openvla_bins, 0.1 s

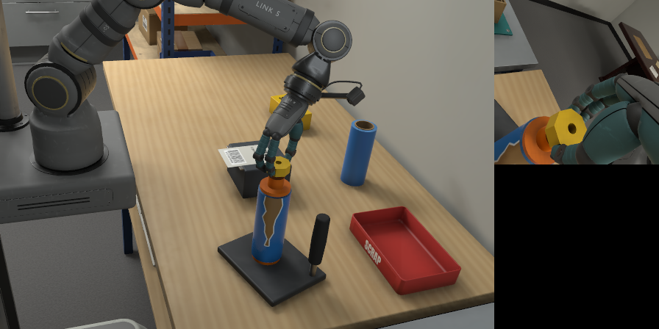R 52 -2 914, -8 84 54, -71 33 -62, 32, tips 12 17 104, 20 63 105, 5 62 105. Base. Camera 707, 8 -84 -54

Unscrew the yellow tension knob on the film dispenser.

128 128 128 132 92 105 53 128 127 129 128 128 128 128 128 128 128 128 128
